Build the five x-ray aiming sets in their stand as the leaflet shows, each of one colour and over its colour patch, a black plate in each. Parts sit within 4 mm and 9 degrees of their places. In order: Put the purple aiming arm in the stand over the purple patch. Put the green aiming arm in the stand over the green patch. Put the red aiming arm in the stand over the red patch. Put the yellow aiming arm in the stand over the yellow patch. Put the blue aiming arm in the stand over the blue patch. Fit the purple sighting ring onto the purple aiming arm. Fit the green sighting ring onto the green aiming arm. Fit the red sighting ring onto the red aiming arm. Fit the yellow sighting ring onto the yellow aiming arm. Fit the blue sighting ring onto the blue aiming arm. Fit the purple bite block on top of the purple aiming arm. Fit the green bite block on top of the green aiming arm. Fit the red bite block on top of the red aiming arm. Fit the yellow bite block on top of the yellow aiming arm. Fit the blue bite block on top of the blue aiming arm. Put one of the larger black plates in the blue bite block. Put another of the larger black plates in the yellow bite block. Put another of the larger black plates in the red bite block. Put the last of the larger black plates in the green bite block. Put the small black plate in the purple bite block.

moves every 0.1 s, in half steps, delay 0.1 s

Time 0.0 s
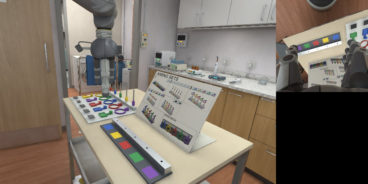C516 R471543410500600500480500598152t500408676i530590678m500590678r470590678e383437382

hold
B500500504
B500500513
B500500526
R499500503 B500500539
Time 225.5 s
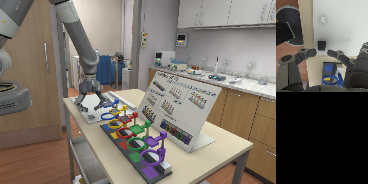C516 R442594463500600500585500553032t500471658i530624657m500527660r470624657e405440429

R501512502
R501526502
R500534500
R498534501
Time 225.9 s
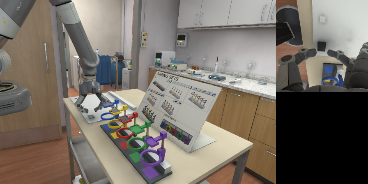C516 R442597463500600500585500553032t500471658i530624657m500527660r470624657e407441430

R500524500
R500516500
hold
R499502498
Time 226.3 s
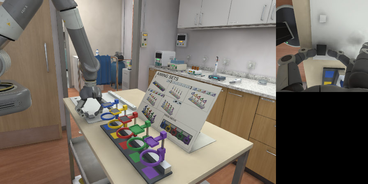C516 R442603463500600500585500553032t500471658i530624657m500527660r470624657e411444433

hold
Rt500506500m500495500
hold
Rm500495500
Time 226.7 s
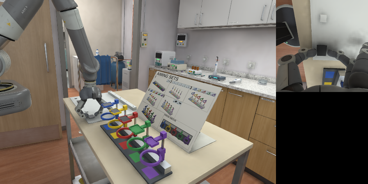C516 R442603463500600500585500553031t500472658i530624657m500526660r470624657e411445433

Rt500503500m500495500
Rt500498500m500498499
Rt500500499i500499501m500495498r500498502
Rt500502497i500495504m500493496r500493506
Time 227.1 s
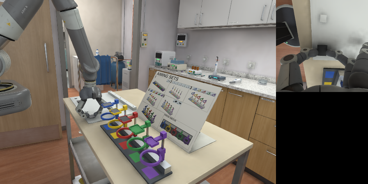C516 R442603463500600500585500553023t500476658i530624657m500522661r470624657e411444433

Rt500504498i500491508
Rt500506498m500492497r500492506
Ri500492506r500492506
Ri500492506r500492506
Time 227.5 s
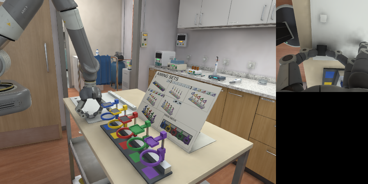C516 R442603463500600500585500553023t500475658i530617663m500521660r470617663e411445433

Ri500492506r500492505
Ri500492505r500492505
R500492500i500496503r500492505
R500478500i500499501r500492505
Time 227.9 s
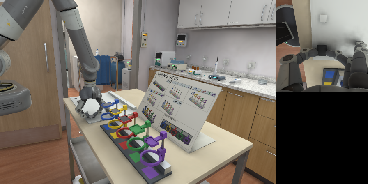C516 R442603463500600500585500553023t500475658i530609670m500521661r470608670e411445433

R502456496i500498501r500492504
R508428490i500501500r500495502
R517412478
R528408465500500500500t500505497i500498501r500496502
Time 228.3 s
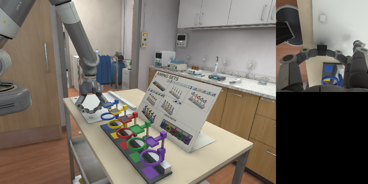C516 R443593462500600500584500554023t500475658i530605672m500521661r470599675e404439428

R536412455501500497500
R541416448501500497500
R544420441500500496500i500496502
R548430436500500496500
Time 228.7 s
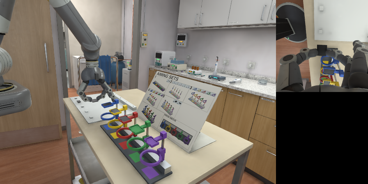C516 R449576454502600501584498554023t500475658i530604672m500521661r470596676e390432418

R556450430501500495500
R562478421500502493500i500497501
R567498416502502492500
R567508416502500492500i500497501
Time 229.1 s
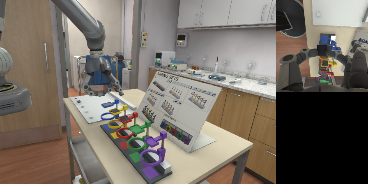C516 R462562437507600502584493553023t500475658i530601674m500521661r470595677e384430413

R567510416501500490500i500496502
R566512415500502488500
R566512415501502490500
R564512416501500490500
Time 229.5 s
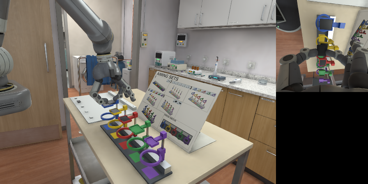C516 R477565419514599504584486553023t500475658i530596676m500521661r470595677e392432409

R566512415503500489500
R565510417503500489500e541518459
R561510419501502490500e540520458
R559510423499502491500
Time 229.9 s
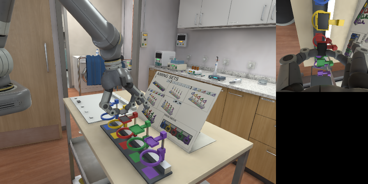C516 R489567402520598506583480552023t500475658i530595676m500521661r470595677e401436402

R550508435500500493500
R539506451
R524504467
R517502481
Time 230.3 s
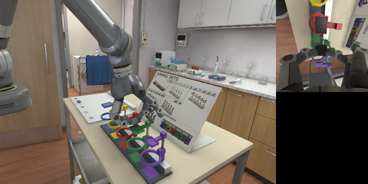C516 R502569385524597507582476552023t500475658i530595676m500521661r470595677e409441394

R508502490
R502500496
hold
hold
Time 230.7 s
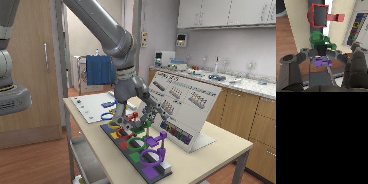C516 R505570382525597507582476552023t500475658i530595676m500521661r470595677e411442393

hold
R496508500
R493514500
R494514501
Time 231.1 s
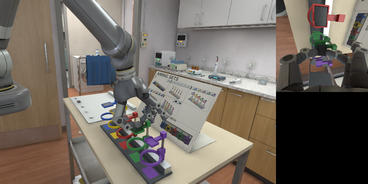C516 R505570382525597506582476552023t500475658i530595676m500521661r470595677e411442393

R497512502
R498508504501500502500
R498506504504500502500
R500504500510498506500
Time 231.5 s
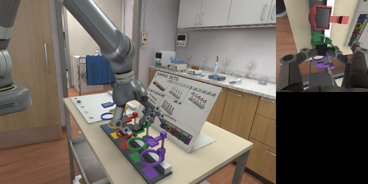C516 R504573383524597507582476552023t500475658i530595676m500521661r470595677e412443393

R501504497514496508500
R500502496
R496500498t500504498i500499500m500493497
R496498500t500501499i500499500m500498499
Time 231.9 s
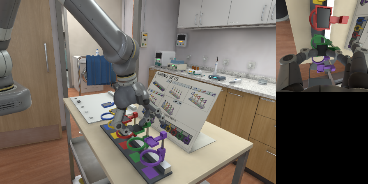C516 R503574383520597514582475552023t500475658i530595676m500521661r470595677e414445389

Rt500499500i500501500m500501500
R501502497501500502500t500497500i500501500m500502500
R500500500t500496500m500503500
Rt500498500
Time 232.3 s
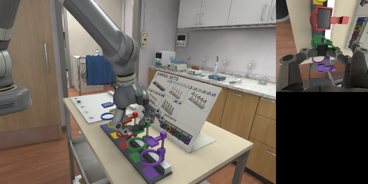C516 R503574382520597514582476552025t500474658i530596676m500523661r470595677e414445388

Ri500511494m500502500r500511494
R500500500i500517490r500517491
Ri500517490m500500499r500519489
Ri500516489r500516489
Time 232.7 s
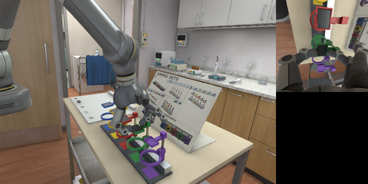C516 R503574383520597514582476552029t500473658i530604672m500525661r470603673e414445388

Ri500514490r500512491
Ri500511491r500511491
hold
R500498500
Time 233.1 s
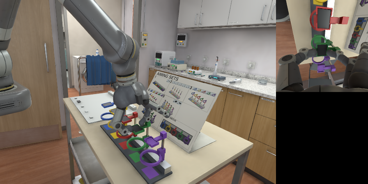C516 R503574383520597514582476552028t500473658i530622659m500524660r470622660e414445388

R498484501
R496468505r500501499
R484456521t500502499i500499501m500497499r500499501
R471454541t500503500i500501500m500498500r500501500
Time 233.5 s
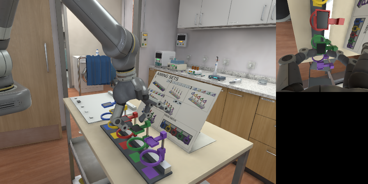C516 R502569383520597514582476552028t500473658i530624657m500524660r470624657e412443389

R456472563498500501500t500502499i500499501m500497499r500499501
R443494580498500504500t500503499i500495504m500495498r500496504
R438508591498500504500t500499500i500499500m500499500r500499500
R436510592498500504500t500502500i500501499m500497500r500500499
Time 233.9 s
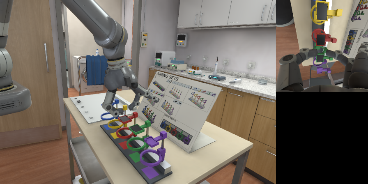C516 R492564398519597513582477552022t500475657i530619662m500520659r470622660e402437397

R435508590497498507500t500500501i500507494m500502502r500504497
R437508589497498507500m500502501
R438510591499500505500i500505496
R437510589499500505500i500502498
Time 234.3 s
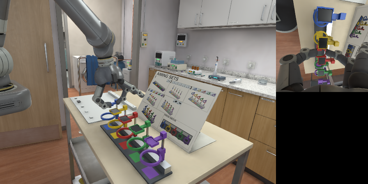C516 R479566416516598511583481553022t500475658i530622659m500521660r470624657e394433405

R437510589498500504500i500501499
R437510589496500505500
R438512591497500507500
R438516591499500505500
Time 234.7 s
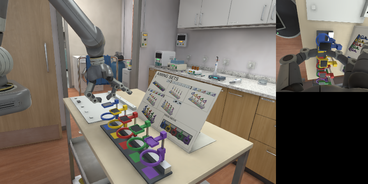C516 R465568436513599508584484553023t500475658i530624657m500522660r470625657e387431412

R438520588499498505500
R438524588499498505500
R438528588499500505500
R438530588496500505500
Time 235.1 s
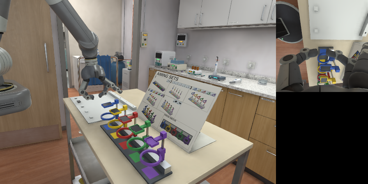C516 R449574458509599506584489553024t500475658i530625657m500522660r470625657e387431417

R438528588498500504500
R438528588499500505500e521514536
R439528585499498505500e525518541
R440528587499498505500e521518551
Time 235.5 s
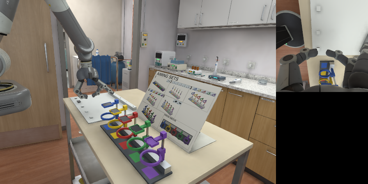C516 R436580477505600503584494553024t500475658i530625657m500522660r470625657e391434426

R438528588e518520557
R438528588499500503500e514524559
R437528586498500504500
R437528586498500504500
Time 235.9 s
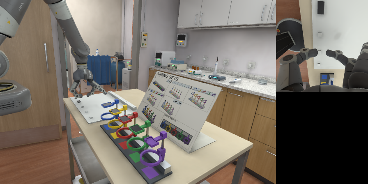C516 R424586494503600502584497554024t500475658i530625657m500522660r470625657e395439439

R442528583499500503500
R446526574
R457520561501500502500
R468514544
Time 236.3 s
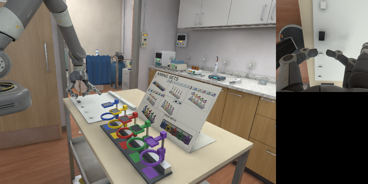C516 R410592514501600499585500553024t500475658i530625657m500522660r470625657e395445453

R480508526
R488504514
hold
R499500503
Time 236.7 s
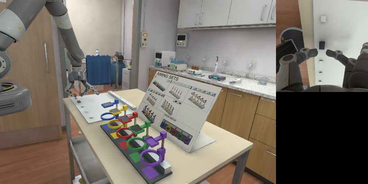C516 R405594520501600500585500553024t500475658i530625657m500522660r470625657e394448459

hold
hold
R500512500
R501524502
R503532501
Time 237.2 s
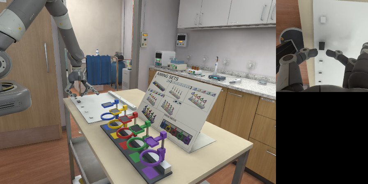C516 R406595520500600500585500553024t500475658i530625657m500522660r470625657e395449459

R502534499
R502526499
R500516500
hold
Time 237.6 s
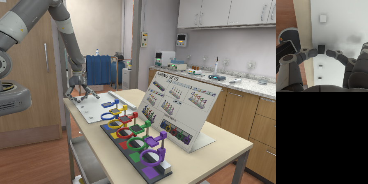C516 R406602520500600500585500553024t500475658i530625657m500522660r470625657e396452463

R500502500
hold
Rt500505500m500495500
hold
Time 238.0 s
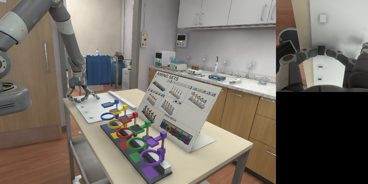C516 R406603520500600500585500553023t500475658i530625657m500522660r470625657e397453464

Rt500505500m500495500
Rt500504500m500495500
Rt500503500m500495500
Rt500499499i500499500m500497498r500499501
Rt500501498i500497503m500495497r500495504
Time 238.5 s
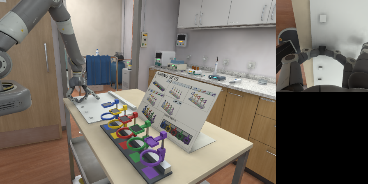C516 R406603520500600500585500553014t500480659i530625657m500517661r470625657e397453464

Rt500503497i500493506m500492495r500493506
Ri500492506m500494496r500493506
Rt500506497i500492507m500492496r500492506
Ri500492506r500492506
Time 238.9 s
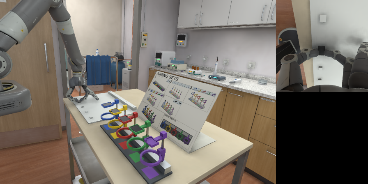C516 R406603520500600500585500553014t500479658i530621660m500516660r470620661e397453464

Ri500495503r500492506
Rm500493497r500492505
R500492500i500496503r500492505
R499476498i500494504r500492505
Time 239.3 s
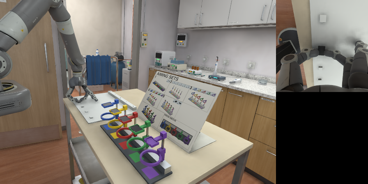C516 R406603520500600500585500553014t500479658i530609669m500516660r470611668e397453464

R503454493r500492505
R511432484i500499500m500492496r500493504
R527430463i500505497r500496502
R544446437
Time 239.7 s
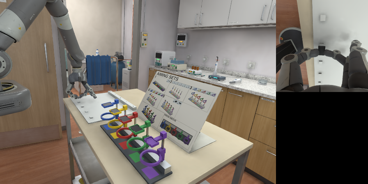C516 R406596519501600500584499554014t500479658i530601674m500517660r470602674e394447457

R559464419499500498500
R564474413501500497500i500503498r500498500
R563478411501500497500
R563480411500500496500
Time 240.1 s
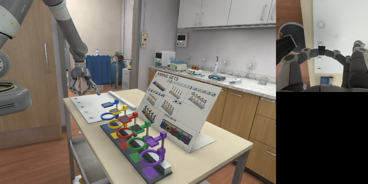C516 R419584502502600501584498554014t500479658i530608671m500517660r470598675e393439442

R563480411500500496500r500498501
R562478412500500496500
R562478412500500496500
R562478412500502496500
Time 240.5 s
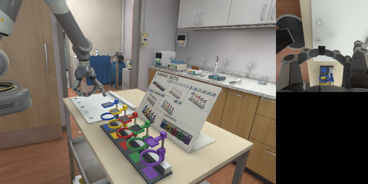C516 R432579483505600502584495554014t500479658i530608671m500517660r470596676e391435430

R564478413499502494500
R563478411499500494500
R563478411500500496500
R562478412500500496500
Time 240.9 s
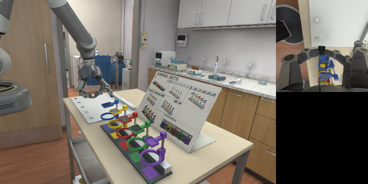C516 R446574463509600503584491553014t500479658i530608671m500517660r470595676e387432421

R563482411499500494500
R563486411499502494500
R563492411501502495500
R562498409501500495500e523504472
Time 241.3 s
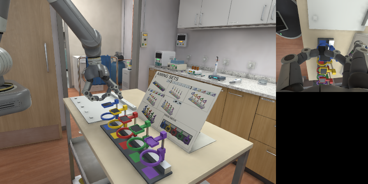C516 R460570443513599503584488553014t500479658i530608671m500517660r470595676e387431415

R563500411499500494500e528506472
R565498410499502494500
R563498411501500495500
R562500409501500495500
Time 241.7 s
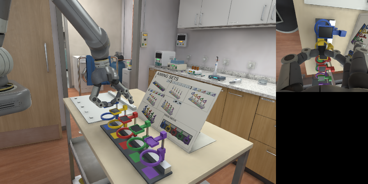C516 R475570423516599504583484553014t500479658i530608671m500517660r470595676e393433409

R564500408499502494500
R563500411499502494500
R563500411501500495500
R564500408501500495500
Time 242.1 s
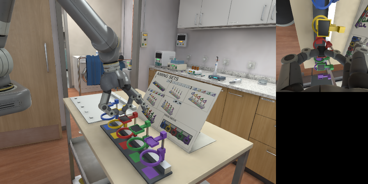C516 R489570403520598504583481552014t500479658i530608670m500517660r470595676e401436402

R564500408500500493500
R563500411
R560498413500502496500
R558500417500502496500
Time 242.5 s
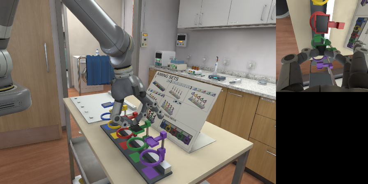C516 R503570383523597506582478553014t500479658i530608670m500517660r470595676e411442393

R550500428500500496500
R540500446
R525498464
R514498477
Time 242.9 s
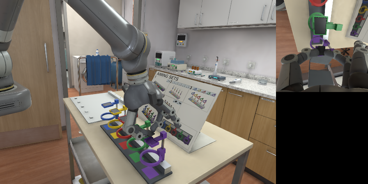C516 R514570368525597506582476552014t500479658i530608670m500517660r470595676e418449385

R507498489
R502500496
R500500500499500498500
hold
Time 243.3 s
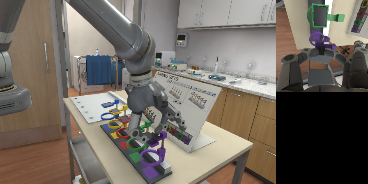C516 R517570364525597506582476552014t500479658i530608670m500517660r470595676e419450384

hold
R498506501499500498500
R496514500496502498500
R494514501
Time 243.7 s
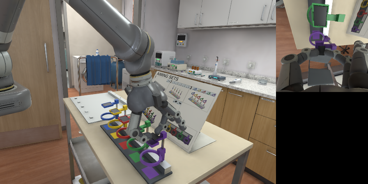C516 R517570364526596505581475552014t500479658i530608670m500517660r470595676e419450384

R495510503500500500500
R497508502503498501500
R498508501505498504500
R501506502511496507500
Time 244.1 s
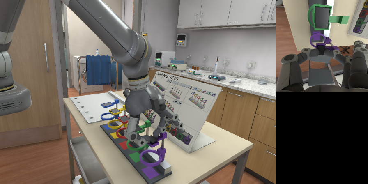C516 R515573364526596505582475552014t500479658i530608670m500517660r470595676e419450384

R500502500515496510500
R498502497511498507500
R498500497t500504498m500494498
R497500499t500501499m500498499
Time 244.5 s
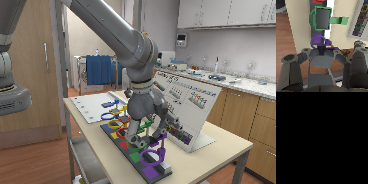C516 R515574364521597513582476552014t500479658i530608670m500517660r470595676e421453380

Rt500499500m500501500
Rt500498500m500502500
Rt500497500m500503500
Rt500498500i500503498m500503500r500505497
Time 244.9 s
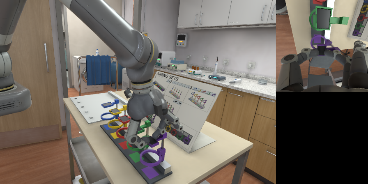C516 R515574364521597513582475552015t500479658i530608670m500517660r470595676e421453379

Ri500509493r500516491
Ri500513490r500517491
Rt500501500i500512490r500516490
Ri500509492r500514490
